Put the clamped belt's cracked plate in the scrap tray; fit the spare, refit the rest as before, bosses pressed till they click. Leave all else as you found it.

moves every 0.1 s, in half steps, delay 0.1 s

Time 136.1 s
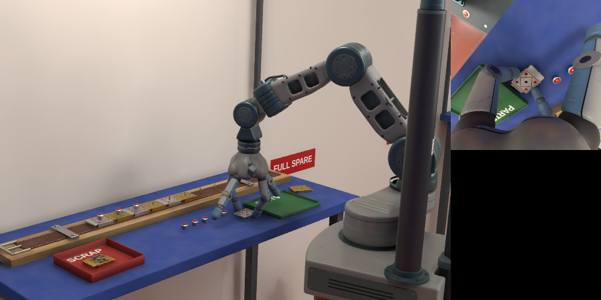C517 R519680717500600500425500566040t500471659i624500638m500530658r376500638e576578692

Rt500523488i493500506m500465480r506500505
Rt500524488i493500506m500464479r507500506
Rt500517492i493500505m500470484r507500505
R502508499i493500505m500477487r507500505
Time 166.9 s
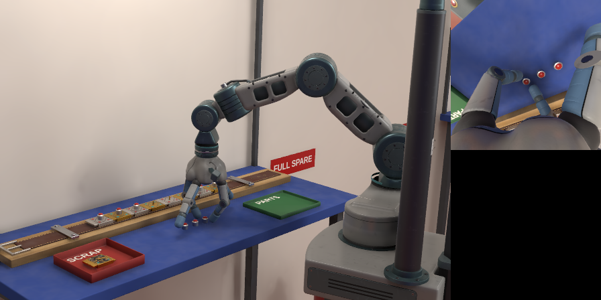C517 R492679702500600500413500550024t500479658i624500638m500523658r376500638e557585690

R500504500t500505500m500495500
R500502500t500505500m500495500
Rt500505500m500495500
Rt500501499m500498499
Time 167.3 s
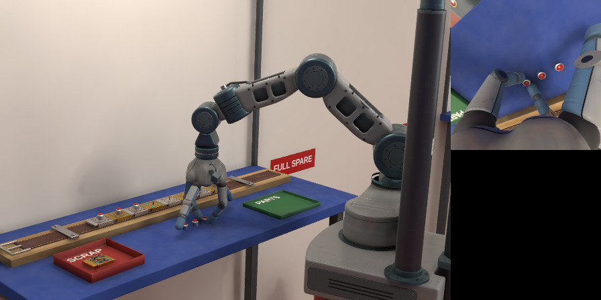C517 R492680702500600500413500550013t500485658i624500638m500518658r376500638e557585690

Rt500503498i498500502m500494497r501500501
Rt500506496i494500505m500489494r504500504
R500500500t500508496i493500506m500488494r507500506
R500490500i493500505r507500506
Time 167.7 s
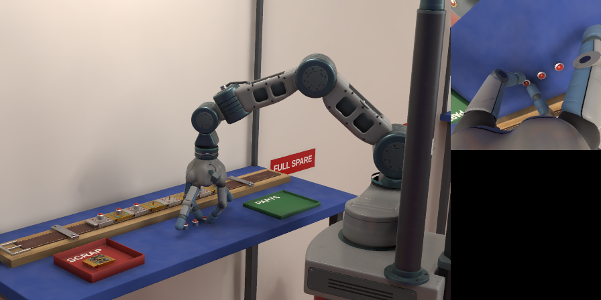C517 R492680702500600500413500550011t500486657i620500641m500516657r378500640e557585690

R501478502500498500500i493500505r507500505
R496460509500494500500i493500505r507500505
R491446519499492498500i493500505r507500505
R477446546499490498500i493500505r507500505
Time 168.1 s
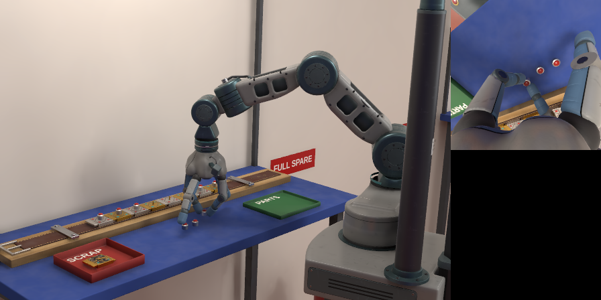C517 R491674703500600500412500548011t500486657i612500647m500516657r387500647e558583691

R462454573500488500500i493500504r507500505e474514534
R455474591500488500500i493500504r507500504e460528544
R454490596500488500500i492500504m500488494r504500502e451536549
R461500582500490500500i493500504
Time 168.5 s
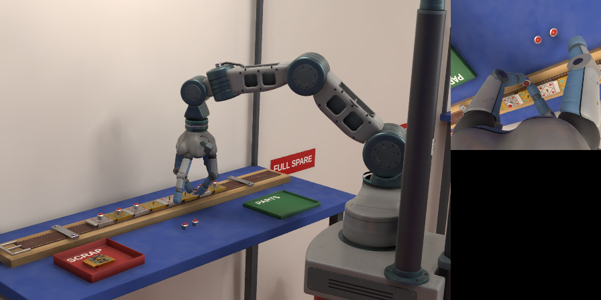C517 R484666719500600500408500540011t500486657i604500652m500516657r395500653e553585697

R470504562500492500500r503500502
R480508541502494501500r504500502
R487510527502496501500
R493510512
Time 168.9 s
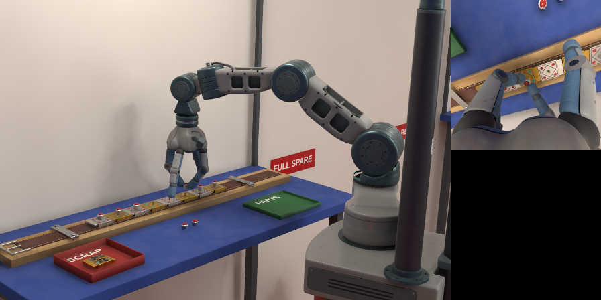C517 R478667731500600500406500535011t500486657i598500656m500516657r399500655e545591705

R497510503
Ri499500500r502500501
hold
R500500500
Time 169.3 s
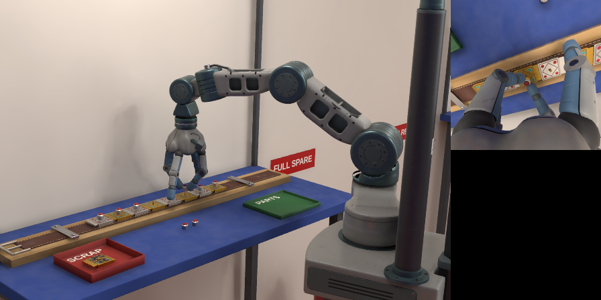C517 R477669732500600500406500534011t500486657i597500656m500516657r401500655e544592706

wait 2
R502500499
R502502499
R502508499
R500512500
R500512500
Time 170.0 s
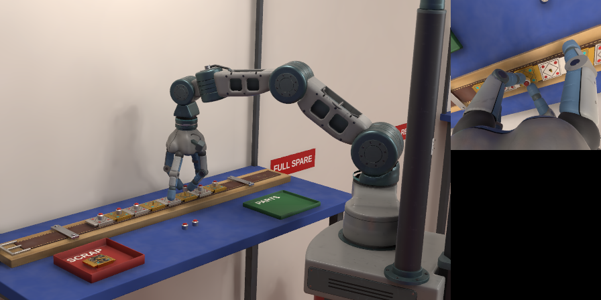C517 R478670732500600500406500534011t500486657i597500656m500516657r402500656e544592706

R500510500
R500506500
hold
hold
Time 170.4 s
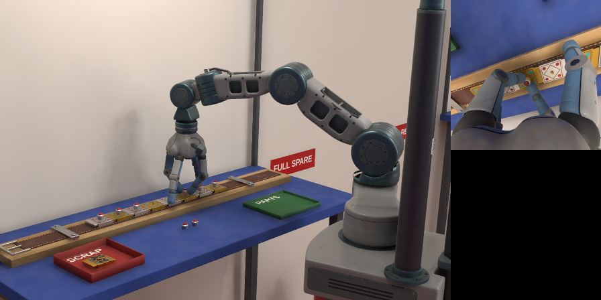C517 R478672732500600500406500534011t500486657i597500656m500516657r402500656e544593706

R500502500t500505498m500491496
Rt500502499m500497498
Rt500499500m500501500
R500498500t500497500m500503500
R500486500t500495500m500505500
R501472498t500487500i513500493m500511500r487500493
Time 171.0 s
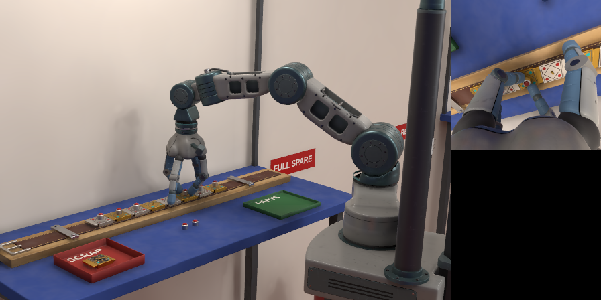C517 R478672732500600500406500534016t500484657i597500656m500519657r402500656e544593706

R505470482500502500500t500490500i515500492m500508500r482500489
R510478460500506500500i519500488r482500488
R514488432500510500500i516500488m500501500r488500491
R519496412500512500500i512500491r492500494
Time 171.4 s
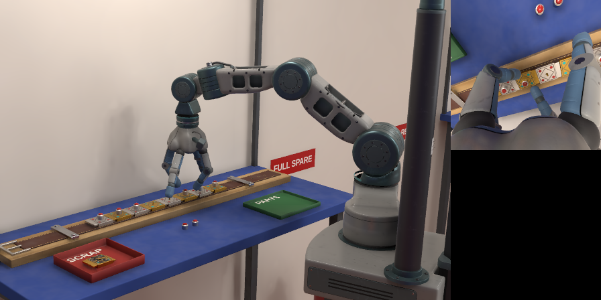C517 R479666726500600500407500537035t500473657i614500646m500527657r384500645e546590703

R521502398500512500500i507500494r494500494e530480452
R523504396498512499500i504500497e531488454
R522514407498512499500r497500497e522492461
R518522424500510500500
